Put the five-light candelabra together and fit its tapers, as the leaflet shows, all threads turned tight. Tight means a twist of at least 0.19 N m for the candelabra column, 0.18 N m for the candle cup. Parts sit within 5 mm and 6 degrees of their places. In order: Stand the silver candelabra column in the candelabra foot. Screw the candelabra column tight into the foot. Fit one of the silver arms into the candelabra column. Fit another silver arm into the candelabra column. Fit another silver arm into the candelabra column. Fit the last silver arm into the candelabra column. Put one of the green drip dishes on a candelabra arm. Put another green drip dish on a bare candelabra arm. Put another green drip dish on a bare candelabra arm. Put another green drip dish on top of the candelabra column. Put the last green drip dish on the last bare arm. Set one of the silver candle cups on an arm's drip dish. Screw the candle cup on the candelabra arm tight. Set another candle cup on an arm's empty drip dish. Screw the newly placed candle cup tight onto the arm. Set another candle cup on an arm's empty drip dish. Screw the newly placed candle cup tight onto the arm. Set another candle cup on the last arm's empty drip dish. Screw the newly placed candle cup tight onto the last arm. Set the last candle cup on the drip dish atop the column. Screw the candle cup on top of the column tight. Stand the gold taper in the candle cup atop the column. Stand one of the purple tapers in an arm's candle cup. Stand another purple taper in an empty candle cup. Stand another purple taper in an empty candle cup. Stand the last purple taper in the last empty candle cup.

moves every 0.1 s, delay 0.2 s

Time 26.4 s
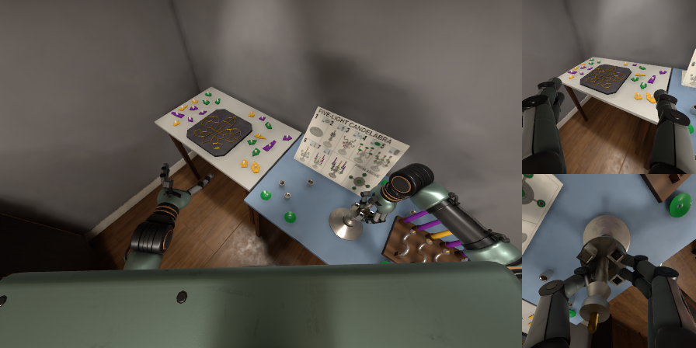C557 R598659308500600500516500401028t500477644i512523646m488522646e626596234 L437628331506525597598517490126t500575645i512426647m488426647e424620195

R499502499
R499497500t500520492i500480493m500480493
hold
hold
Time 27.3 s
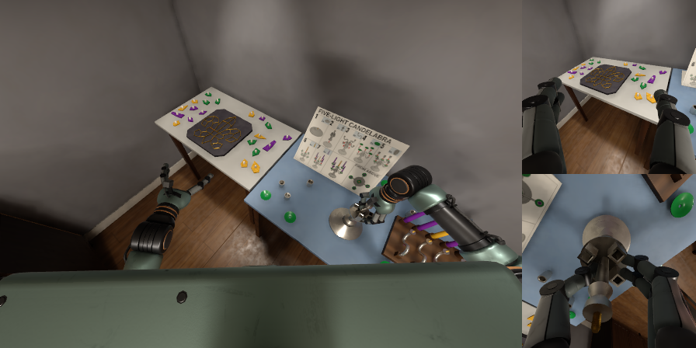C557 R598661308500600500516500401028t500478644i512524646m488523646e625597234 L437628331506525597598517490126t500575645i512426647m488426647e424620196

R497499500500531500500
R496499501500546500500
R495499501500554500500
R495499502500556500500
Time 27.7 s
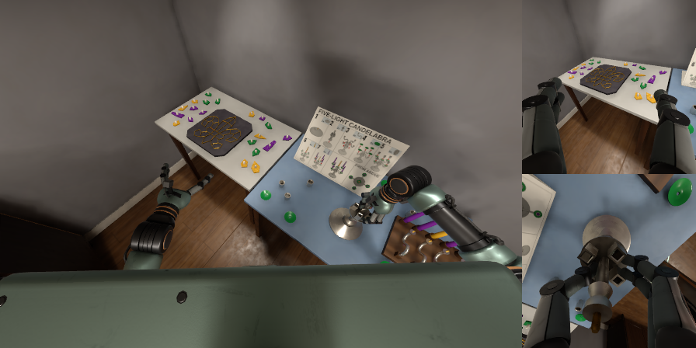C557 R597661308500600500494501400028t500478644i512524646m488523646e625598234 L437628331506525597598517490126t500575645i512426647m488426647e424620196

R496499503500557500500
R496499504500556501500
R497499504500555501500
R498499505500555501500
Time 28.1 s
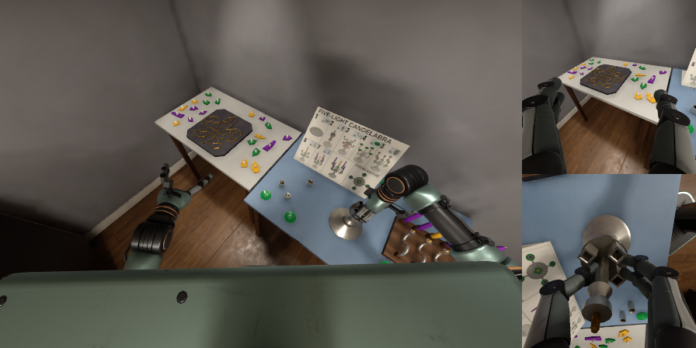C557 R596661309501600500425501434028t500478644i512523646m488523646e622601234 L437628331506525597598517490126t500575645i512426647m488426647e424620196

R499499505500556500500
R499499505500555500500
R500499505501556500500
R501499504501555501500
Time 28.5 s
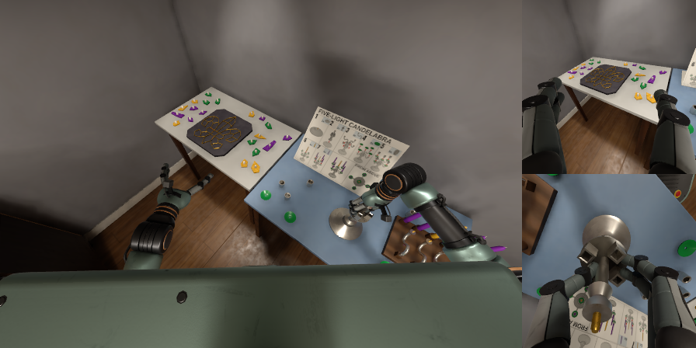C557 R595661310501600500400501507028t500478644i512523646m488523646e620604235 L437628331506525597598517490126t500575645i512426647m488426647e424620196

R502499504501556501500
R503499503501556501500
R503499502501556500500
R503499501501556500500
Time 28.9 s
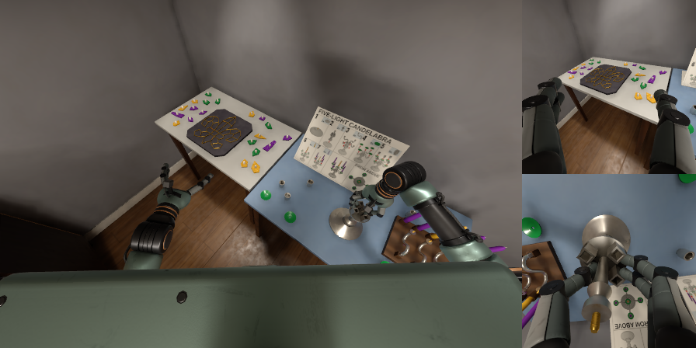C557 R596661312500600500436500577028t500478644i512523646m488522646e619605236 L437628331506525597598517490126t500575645i512426647m488426647e424620196

R503499501501555500500
R504499500501556500500
R503499499501556500500
R503499498501554500500
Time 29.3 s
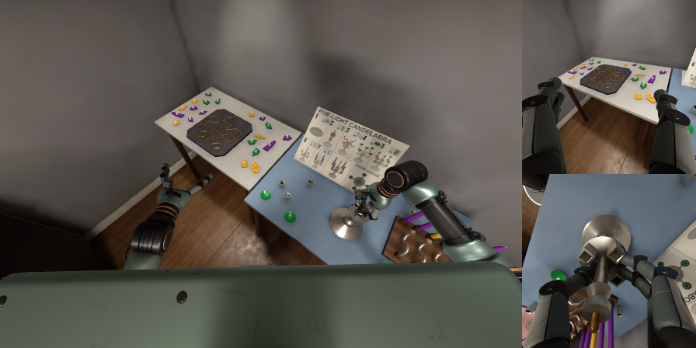C557 R598661312500600500511500599028t500477644i512523646m488522646e620604237 L437628331506525597598517490126t500575645i512426647m488426647e424620196

R502499497501556500500
R501499497501555500500
R501499496501555499500
R500499496501555499500
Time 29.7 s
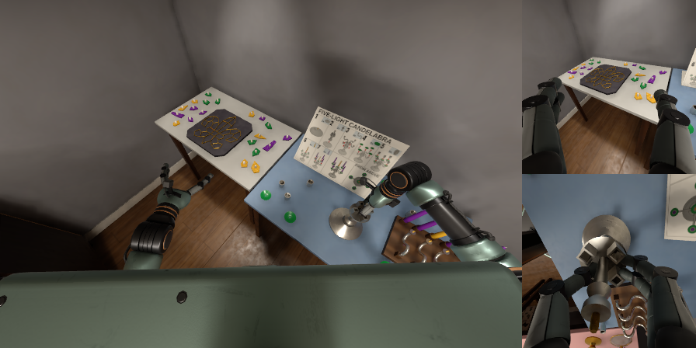C557 R599661312500600500579500561028t500477644i512523646m488522646e623600236 L437628331506525597598517490126t500575645i512426647m488426647e424620196

R499499496500556499500
R498499496500556500500
R497499497500554500500
R497499497500551499500
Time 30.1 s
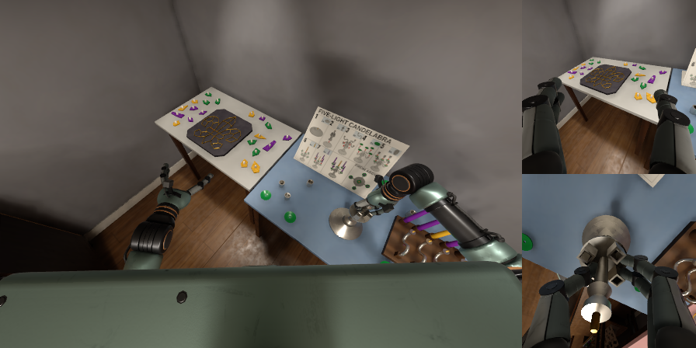C557 R600661310500600500599500485028t500477644i512523646m488522646e625597235 L437628331506525597598517490126t500575645i512426647m488426647e424620196

R497499499500533499500
R498499500
hold
hold
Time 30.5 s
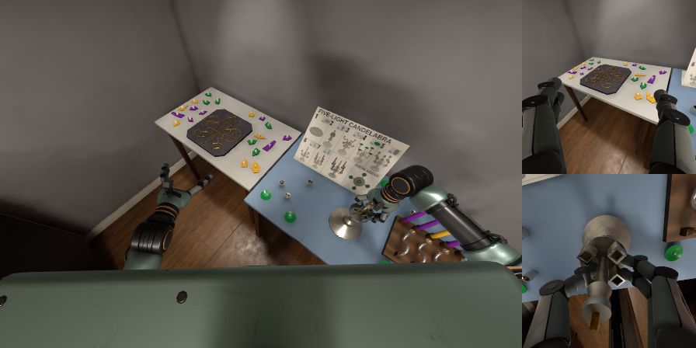C557 R599661309500600501568500427028t500478644i512523646m488522646e626596234 L437628331506525597598517490126t500575645i512426647m488426647e424620196

R499498500500500500500
hold
hold
hold
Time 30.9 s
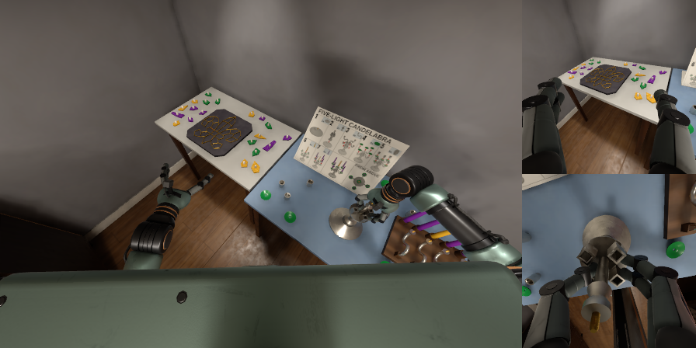C557 R599661309500600501566501425028t500478644i512523646m488522646e626596234 L437628331506525597598517490126t500575645i512426647m488426647e424620196

R499499500t500513496i500488497m500489497
Rt500502500i500498500m500498500
R499499501t500499500i500501500m500501500
Rt500497500i500502500m500502500
Rt500496500i500503500m500503500
Rt500492500i500506499m500507499
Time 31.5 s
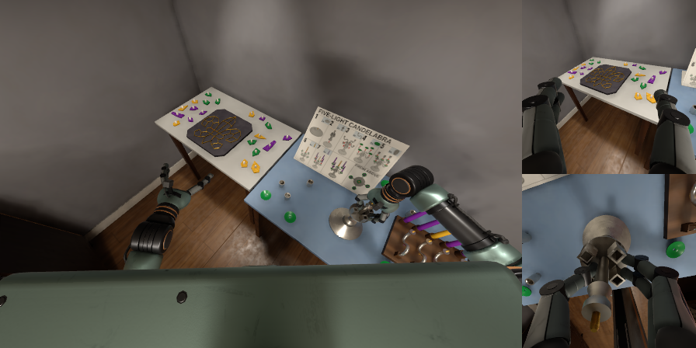C557 R599661309500600501566501425030t500477645i512525647m488524647e626596234 L437628331506525597598517490126t500575645i512426647m488426647e424620196

Rt500488501i500508500m500509500
Rt500486501i500506500m500506500
Rt500486501i500503500
Rt500488501
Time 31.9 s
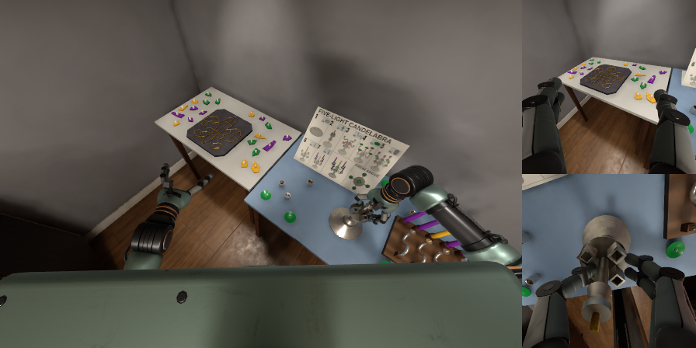C557 R599661309500600501566500425042t500473644i512531647m488531647e626596234 L437628331506525597598517490126t500575645i512426647m488426647e424620196

Rt500497501
Rt500504500
hold
Rt500504500
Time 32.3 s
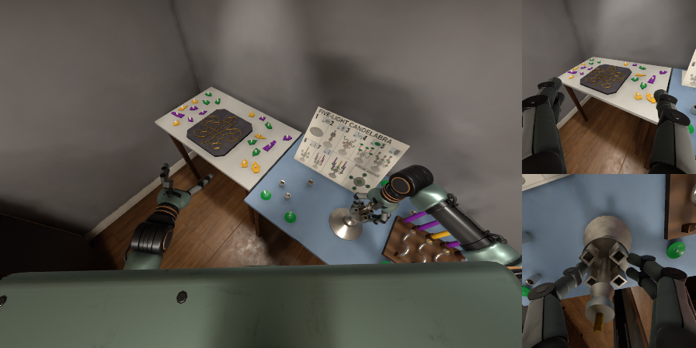C557 R599661309500600501566500425053t500462646i512533646m488533647e626596234 L437628331506525597598517490126t500575645i512426647m488426647e424620195

R499497499t500502500
R499492499500499500500
R500487499500497499500
R500485499500496499500
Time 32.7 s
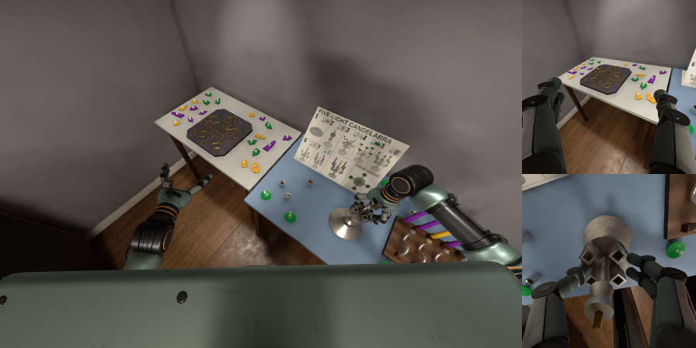C557 R599660309500600501567501425050t500466645i512533646m488533647e626596234 L437628331506525597598517490126t500575645i512426647m488426647e424620196

R500487500500488500500
R501493501500470500500
R501497502499454500500
R501499503499448500500
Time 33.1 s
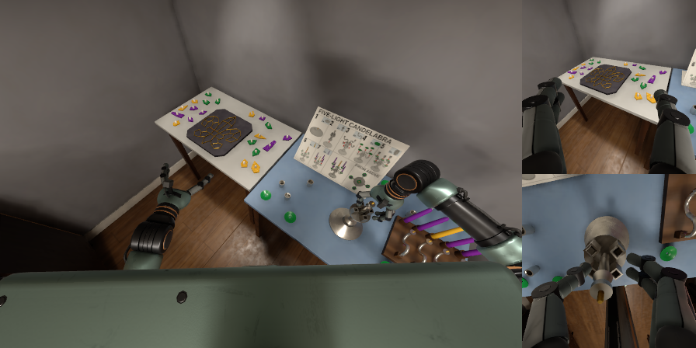C557 R599655309501600501576500436050t500466645i512533646m488533647e630590236 L437628331506525597598517490126t500575645i512426647m488426647e424620196

R500499503500448500500
R499499503500447500500
R499499503500447500500
R498499503500447500500
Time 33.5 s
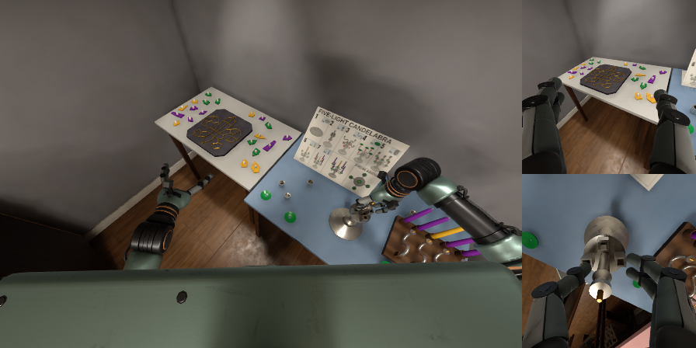C557 R600655310500600500599500514050t500466645i512533646m488533647e629592237 L437628331506525597598517490126t500575645i512426647m488426647e424620196

R497499503500448500500
R497499502500447500500
R497499502500447500500
R496499501500447500500
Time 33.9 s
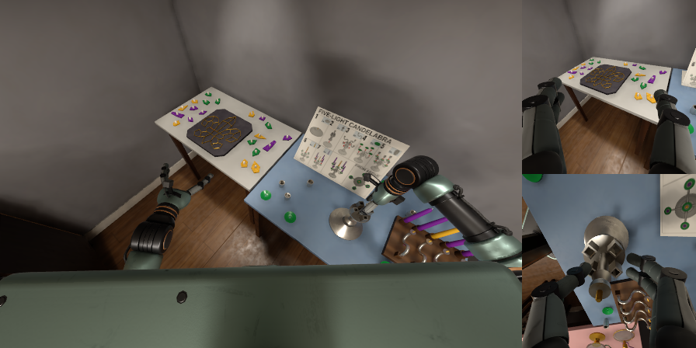C557 R599655312500600500568500573050t500466645i512533646m488533647e627595237 L437628331506525597598517490126t500575645i512426647m488426647e424620196

R495499500500447500500
R495499499501448500500
R495499498501446499500
R496499497500447499500
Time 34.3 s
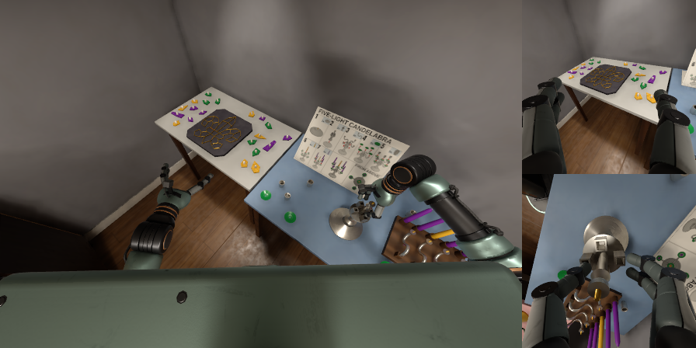C557 R597655312499600500498500600050t500466645i512533646m488533647e624598238 L437628331506525597598517490126t500575645i512426647m488426647e424620196

R496499497499447500500
R496499497500446500500
R497499497500446500500
R498499496500447500500
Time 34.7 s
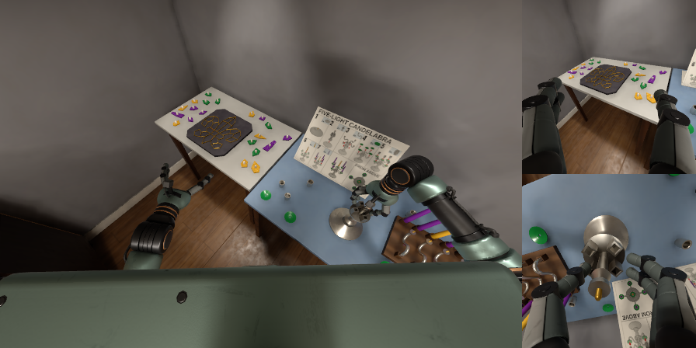C557 R596655312500600500429500571050t500466645i512533646m488533647e623600238 L437628331506525597598517490126t500575645i512426647m488426647e424620196

R498499495500447500500
R499499495500447500500
R500499495500448499500
R501499495500447499500
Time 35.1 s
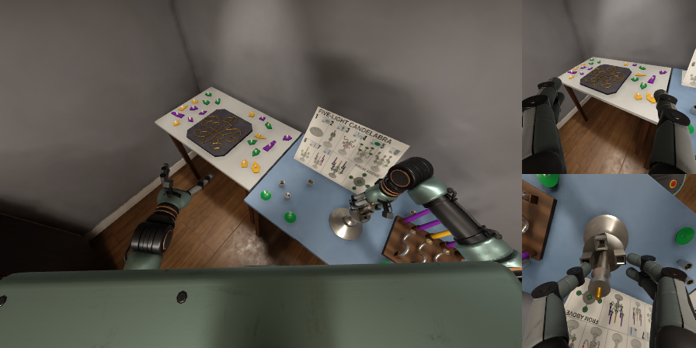C557 R595655310500600500400500501050t500466645i512533646m488533647e624599237 L437628331506525597598517490126t500575645i512426647m488426647e424620196

R501501496500454500500
R501505498500471500500
R500508499500488500500
R499511499
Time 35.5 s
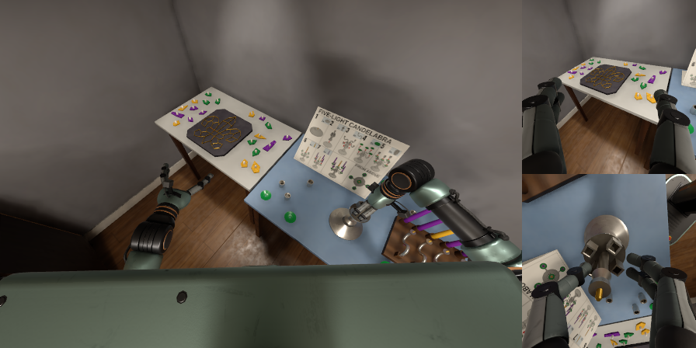C557 R596656309500600500422500437050t500466645i512533646m488533647e626596236 L437628331506525597598517490126t500575645i512426647m488426647e424620196

R499511499
R500508499
R500504499
hold
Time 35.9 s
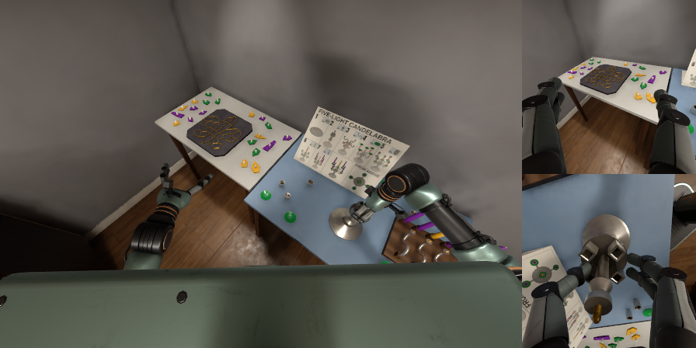C557 R596660309500600500425500433050t500466645i512533646m488533647e623600234 L437628331506525597598517490126t500575645i512426647m488426647e424620196

hold
hold
R499499499500502500500t500505500i500495500m500495500
R499499499500504500500
R498499499500508500500t500505500i500495500m500495500
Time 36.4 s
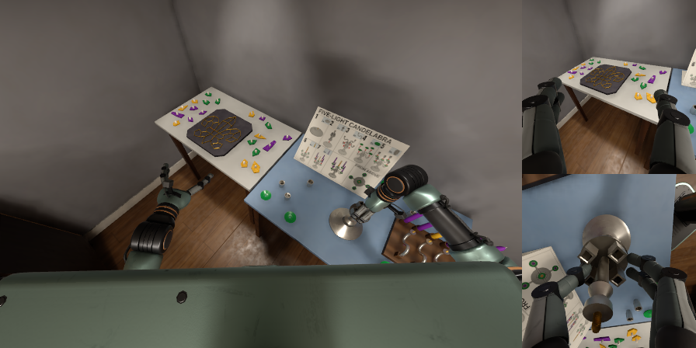C557 R596661309500600500425500434049t500466645i512533646m488533647e622601234 L437628331506525597598517490126t500575645i512426647m488426647e424620196

R498499500500515500500t500499500i500495500m500495500
R498499501500530500500i500495500m500499500
R498499502500544500500i500495500
R498499503500552500500i500495500m500501500
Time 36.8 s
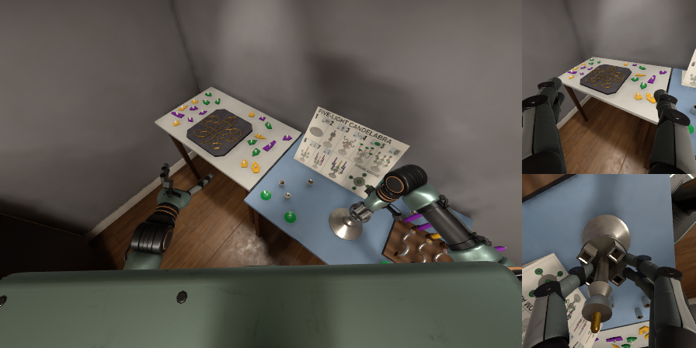C557 R596661309500600500415500447042t500468646i512526647m488528647e621602234 L437628331506525597598517490126t500575645i512426647m488426647e424620196

R499499503500552500500i500495500
R501499503500552500500i500495500
R501499502500552500500i500499500m500499500
R501499502501552500500t500510498i500493498m500491498
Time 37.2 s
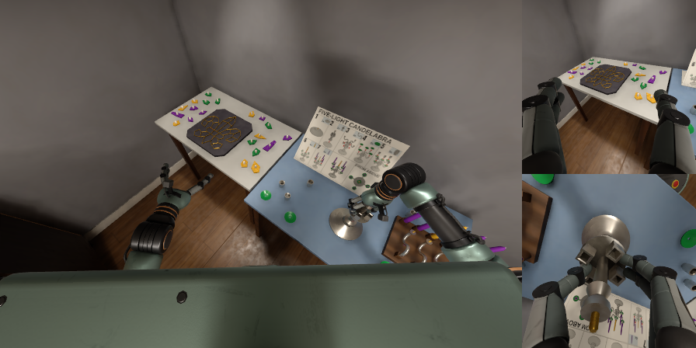C557 R595661311500600499404500528041t500467646i512521647m488529647e620605235 L437628331506525597598517490126t500575645i512426647m488426647e424620195

R502500502501553500500t500518495i500488495m500486496
R503500501500553500500t500521493i500485494m500484495
R503499500500552500500t500519493i500485494m500484495
R503498499500553500500t500518494i500484494m500483495
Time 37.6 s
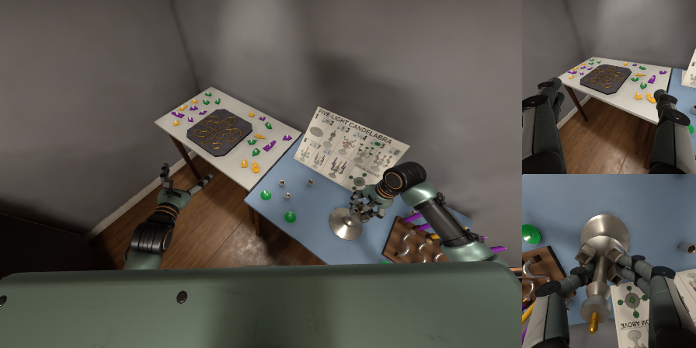C557 R596661312500600500449500586030t500475644i512519646m488525646e619605236 L437628331506525597598517490126t500575645i512426647m488426647e424620195

R503498498500553500500
R502498497500553500500t500520493i500481493m500481494
R502498496500553500500
R501498496500552500500
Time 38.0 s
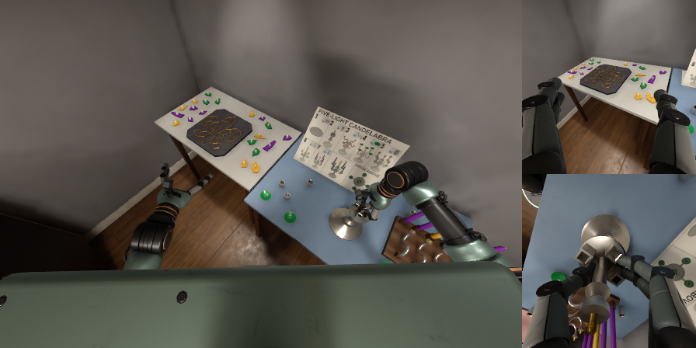C557 R598661312500600500514500599029t500475644i512518645m488524646e620604236 L436628331506525597598517490126t500575645i512426647m488426647e423620195

R501498496500553500500
R500498495500553500500
R499498495501553500500
R498498495501553500500
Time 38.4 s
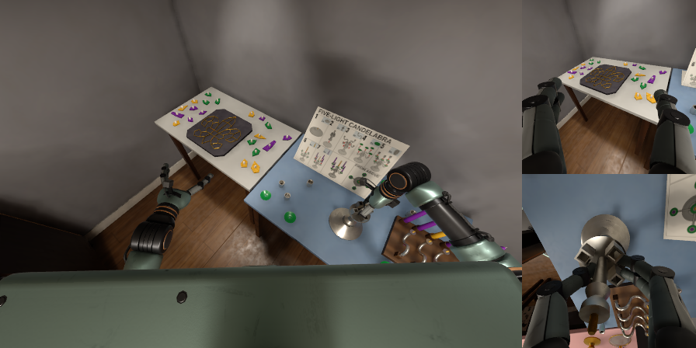C557 R599661311500600500579500561028t500476644i512518646m488524646e622601236 L436628331506525597598517490126t500575645i512426647m488426647e423620196

R498499495501553501500
R497499496500552501500
R497498496500552500500
R496498497500552500500
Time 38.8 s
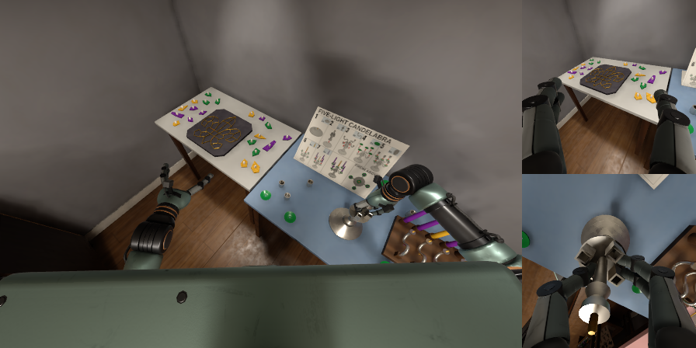C557 R600661309500600500598500480028t500476644i512518646m488524646e625597234 L436628331506525597598517490126t500575645i512426647m488426647e423620196

R496499498501550500500
R496499499501533500500
hold
hold
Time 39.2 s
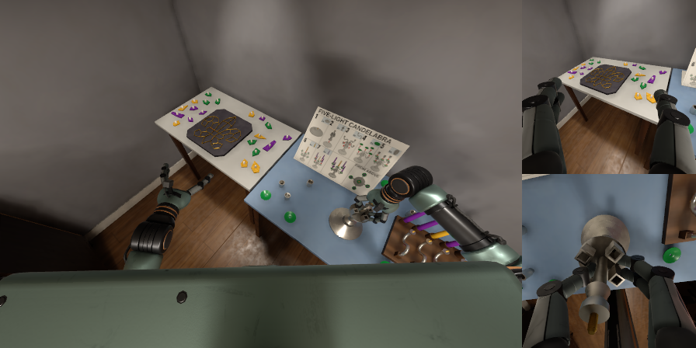C557 R599661308501600500568500427028t500476644i512518646m488524646e625597234 L437628331506525597598517490126t500575645i512426647m488426647e424620196

hold
R498498502t500510497i500490497m500490497
Rt500499500i500499500m500499500
Rt500498500i500501500m500501500
Rt500497500i500502500m500502500
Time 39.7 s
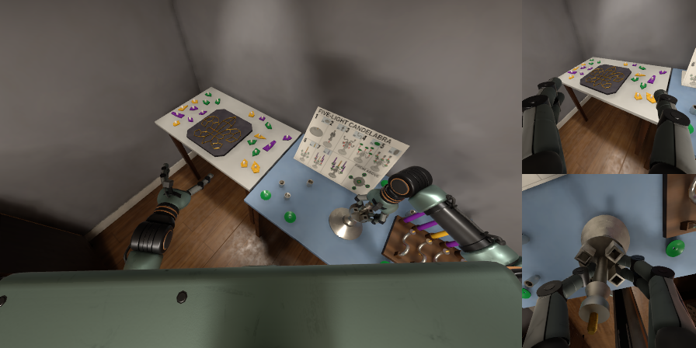C557 R599661308501600500565500424029t500476644i512518646m488524646e625597234 L437628331506525597598517490126t500575645i512426647m488426647e423620196

R498499502t500496500i500503500m500503500
R498498502t500491501i500510500m500506500
R499493502500498500500t500488501i500513500m500507500
R499487502500497500500t500487502m500506500
R499484501500496500500t500488501i500505500m500502500
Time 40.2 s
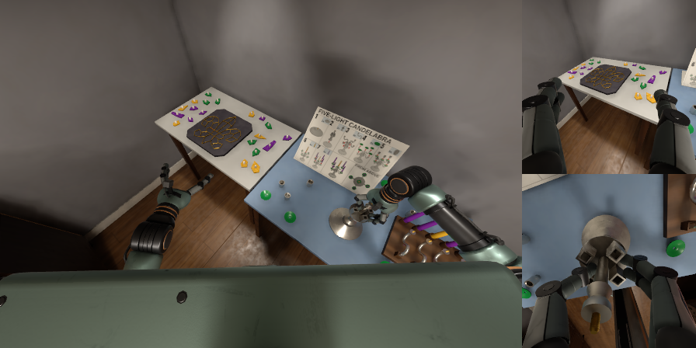C557 R599661308501600500565500424035t500474644i512524646m488529646e625597234 L437628331506525597598517490126t500575645i512426647m488426647e424620196

R500485500500492500500t500497501i500501500
R501491500500475500500t500504500i500499500m500499500
R502496502500458500500
R501499503500450500500
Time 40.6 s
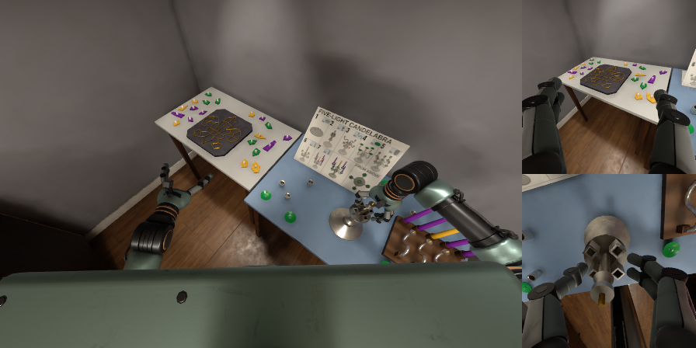C557 R599656309501600500573500432055t500461645i512533646m488533646e630590236 L437628331506525597598517490126t500575645i512426647m488426647e424620196

R500499503500447500500t500502500
R499499503500447500500
R499499503500447500500
R499499503500446500500
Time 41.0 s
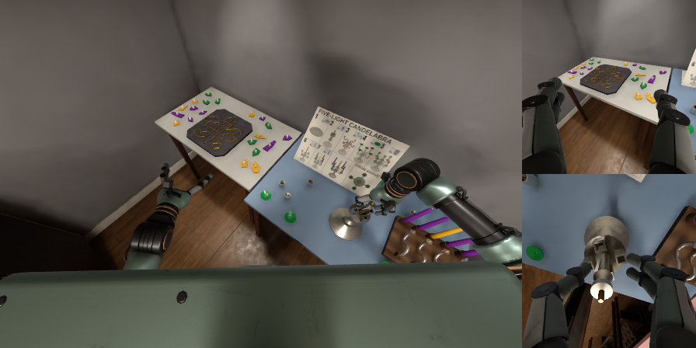C557 R599655310500600501599500488050t500466645i512533646m488533646e629592236 L437628331506525597598517490126t500575645i512426647m488426647e424620196

R498499503500447500500
R497499502500447500500
R496499501500448499500
R496499501500446499500
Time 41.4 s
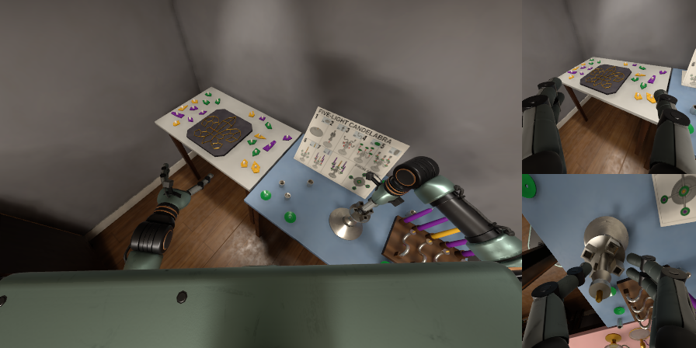C557 R599655312500600500579500561049t500466645i512533646m488533646e627595237 L437628331506525597598517490126t500575645i512426647m488426647e424620196

R495499501500447500500
R495499500500446500500
R496499499500447500500
R496499498500446500500
